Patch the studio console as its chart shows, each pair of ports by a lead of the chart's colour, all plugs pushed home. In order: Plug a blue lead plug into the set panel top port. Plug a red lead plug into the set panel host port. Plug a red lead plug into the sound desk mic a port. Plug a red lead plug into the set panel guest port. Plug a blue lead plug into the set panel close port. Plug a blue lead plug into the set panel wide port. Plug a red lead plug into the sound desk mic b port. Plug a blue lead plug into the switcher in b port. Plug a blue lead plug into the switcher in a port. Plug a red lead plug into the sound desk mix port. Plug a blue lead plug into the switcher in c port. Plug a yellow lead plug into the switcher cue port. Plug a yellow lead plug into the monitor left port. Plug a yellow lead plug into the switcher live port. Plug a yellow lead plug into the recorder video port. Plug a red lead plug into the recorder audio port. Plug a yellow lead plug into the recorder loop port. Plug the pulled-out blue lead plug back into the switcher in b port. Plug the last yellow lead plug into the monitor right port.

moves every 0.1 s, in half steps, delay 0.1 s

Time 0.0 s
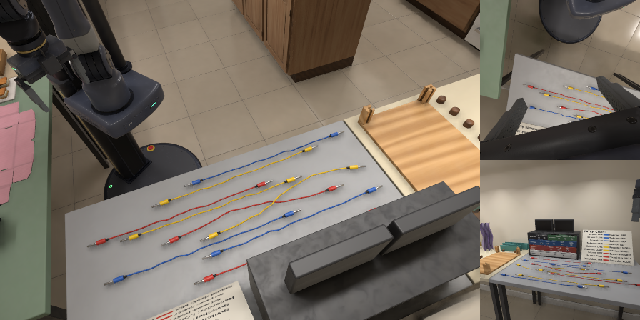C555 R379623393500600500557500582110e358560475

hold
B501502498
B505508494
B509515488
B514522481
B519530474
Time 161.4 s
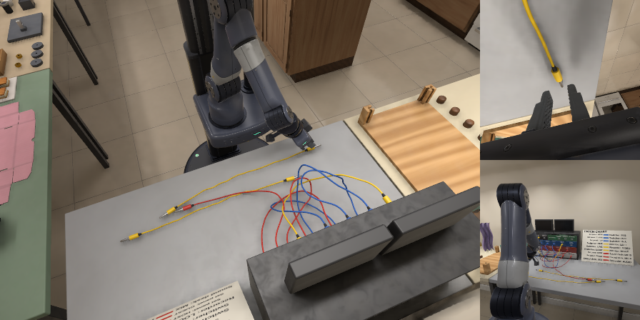C555 R546712418552582523460500592026e484600452

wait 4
R497500499
hold
hold
R500498500
hold
R501510502500502500500
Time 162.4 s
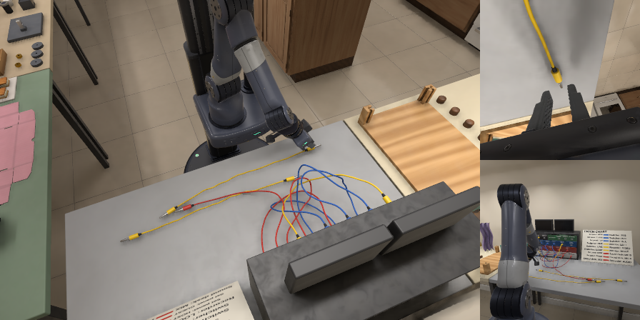C555 R546712418552582523460500592026e484600451

R505528502500504500500
R508538503500504500500
R508536503500504500500
R504526503
R501518502
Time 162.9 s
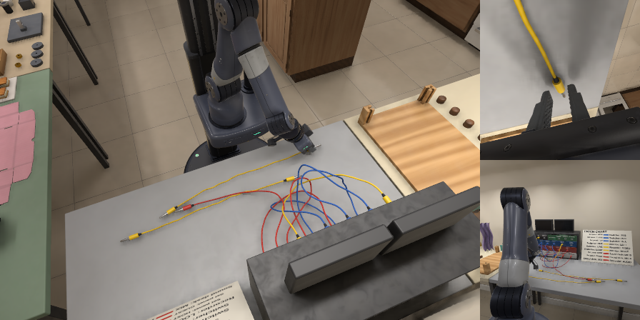C555 R548720419553582522463500593026e488603446

R501510502
hold
hold
hold
R500498500500500500474
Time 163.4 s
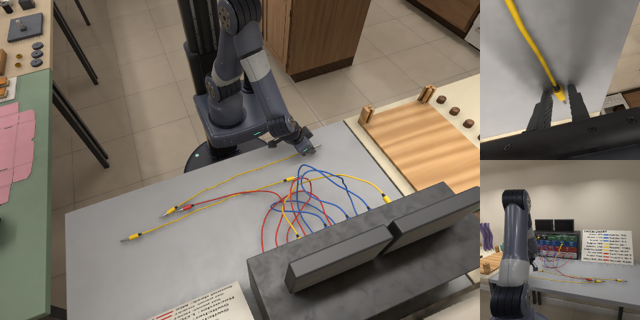C555 R548722419553582522463500593026e489603445

hold
hold
hold
hold
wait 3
R492476488500510500500
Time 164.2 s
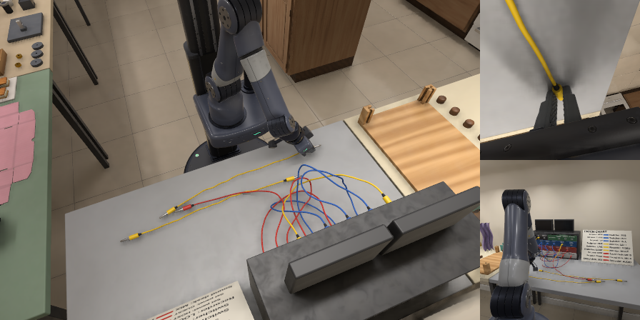C555 R548722419553582522463500593012e489603445

R484452472500522500500
R473440455499530498500
R466440441500536500500
R460442430500538500500
R457444423500540500500
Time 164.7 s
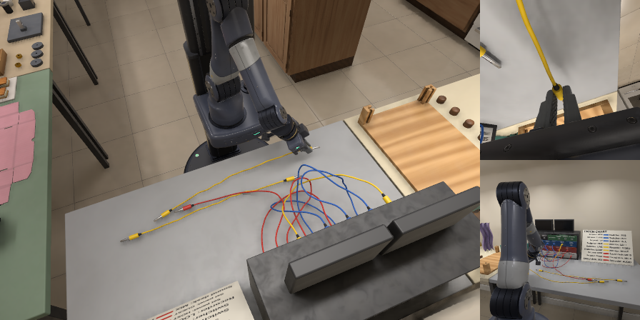C555 R541707406557582506491500600012e479599455

R455450420500538500500
R456454417500538500500
R454456413500540500500
R452460414498538501500
R454462413498538501500
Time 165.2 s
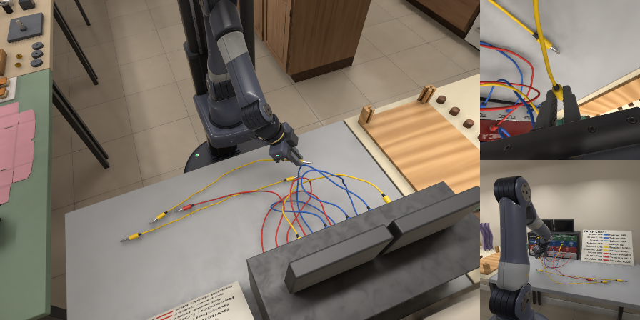C555 R529695382555582485527500596012e474598457

R455464415500538500500
R453466412500540500500
R453470412498538501500
R454472409498538501500
R454474409500540500500
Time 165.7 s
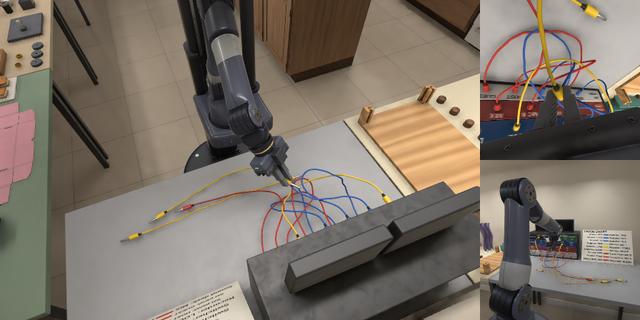C555 R516686357546582466560500580012e473599452

R455480411500538500500
R456486408498538501500
R458492407498540501500
R464500415500538500500
R474512426500536500500
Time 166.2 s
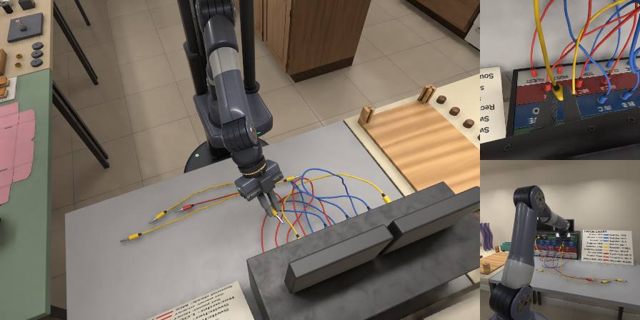C555 R505683332530582452585500553012e474603439

R484520441497534499500
R492520462497526499500
R496514479498516501500
R498506492
R500502500500502500500
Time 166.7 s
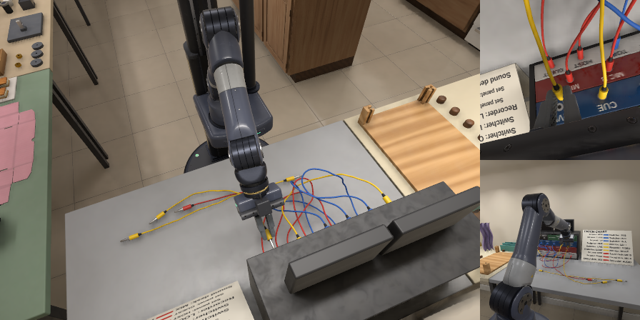C555 R503688322520582446594500535012e476607432

hold
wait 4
R497498504
hold
hold
hold
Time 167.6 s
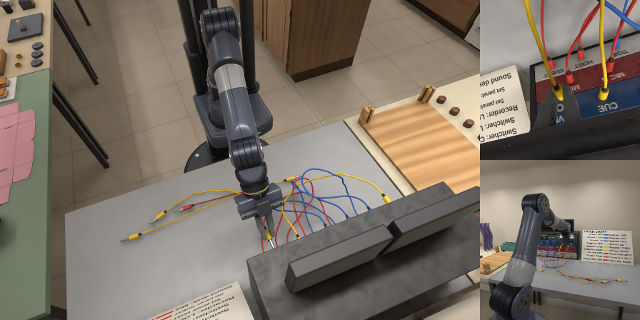C555 R503688323520582446594500535012e476607432

R494500492
R489500483
R489500479
R493498481
R498498483
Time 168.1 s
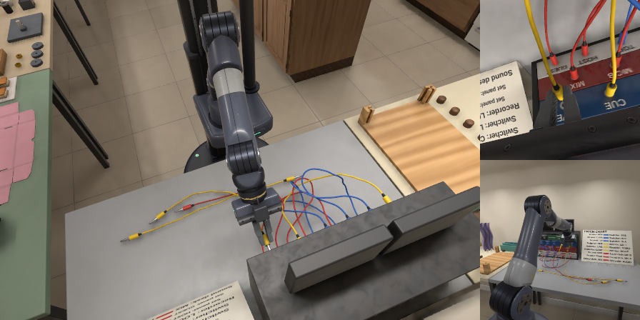C555 R501688318520582446594500535012e476609428

R501498484
R504498482
R506500481
R508498480
R507498479
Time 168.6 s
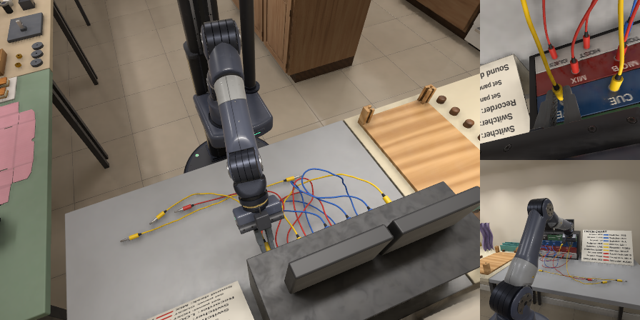C555 R502688313520582447594500535012e477612424

R510498475
R508498476
R508498476
R506498481
hold
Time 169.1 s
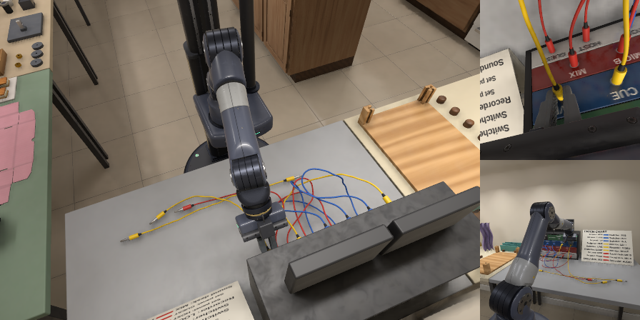C555 R504688310520583448594500535012e478615420

R505498488
hold
hold
R502498495
R500498500496500500514
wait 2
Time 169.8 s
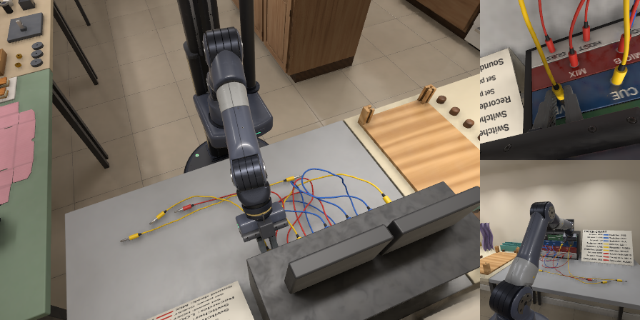C555 R504688309519582447594501535023e478614421

R501500502499502498500
R498496505
R480476519500506500500
R460456536500516500500
R438458551500526500500
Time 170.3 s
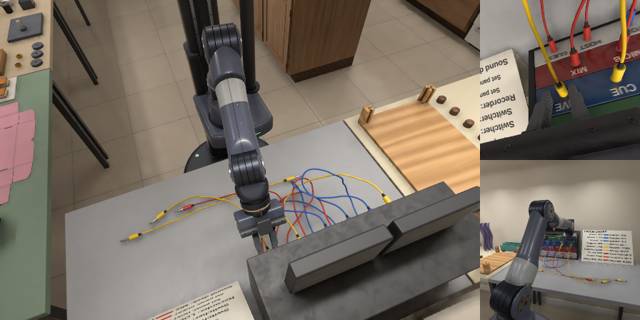C555 R500683313516582445596500529026e476610426

R421472556500532500500
R408488558500536500500
R404500558500538500500
R405510555500538500500
R404516553500538500500
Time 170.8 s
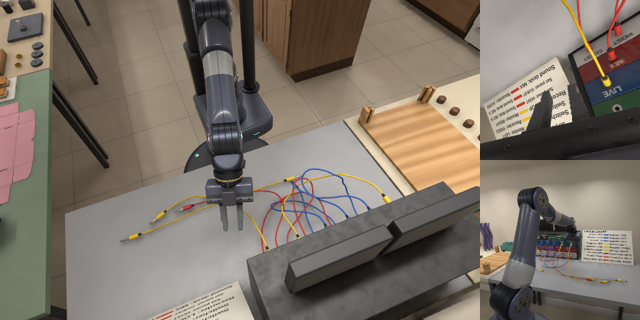C555 R476681328498582442600500496026e471602441

R404522553501538502500
R403526551501538502500
R403530551502538499500
R405530548500538500500
R405534548501538502500
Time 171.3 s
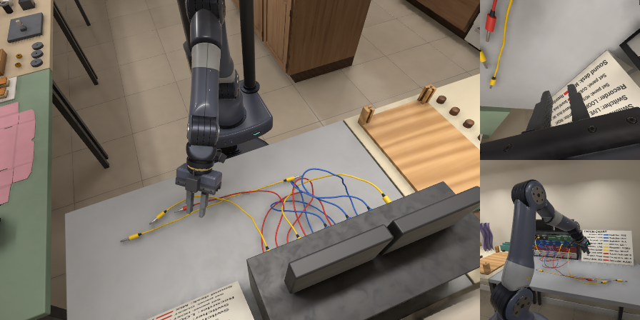C555 R449688342478582447592499461026e466600448

R407536547501536502500
R407540547500538500500
R411542545500538500500
R420544541501538502500
R434542533501536502500
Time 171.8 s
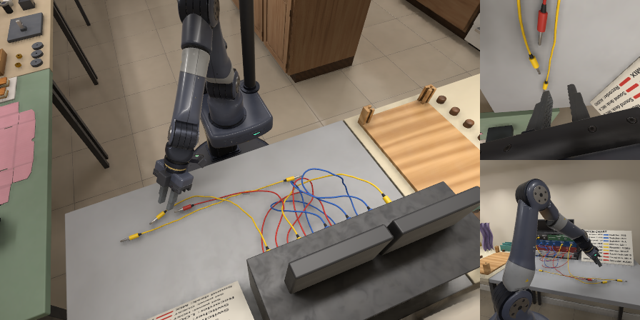C555 R424699354461582458573500431026e462601446

R454534523500528500500
R473522514500518500500
R489510505500510500500
hold
R501500502
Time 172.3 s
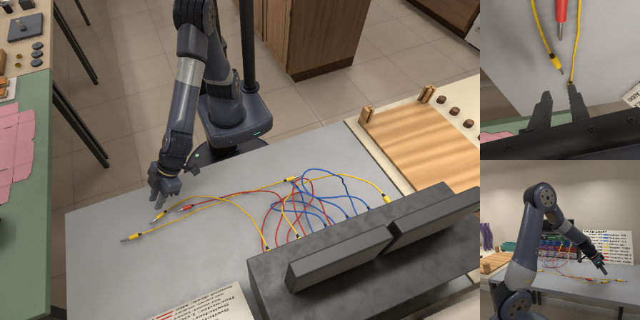C555 R417705357455582465561500421026e460602442

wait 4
R502500499
hold
hold
hold
R497526499500494500500
